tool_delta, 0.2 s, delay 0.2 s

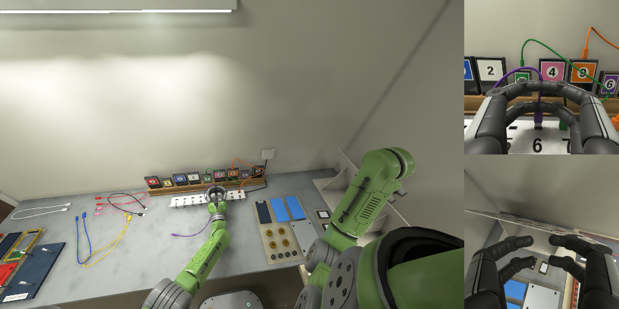R 536 483 329, 59 77 25, 40 0 -92, 21, tips 18 -19 130, 18 18 130, -18 18 131, -18 -18 130. L -87 714 481, -13 -8 99, 99 0 13, 0, tips 19 5 130, 18 -5 131, -18 -12 129, -18 3 130. Base. Camera 809, 0 69 72, 100 0 0

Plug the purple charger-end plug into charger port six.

R500500500500500500499t500499500i500500500m500501500r500500500 L491499497500500500501t500477479i500534465m500533470r500468466 B500500500
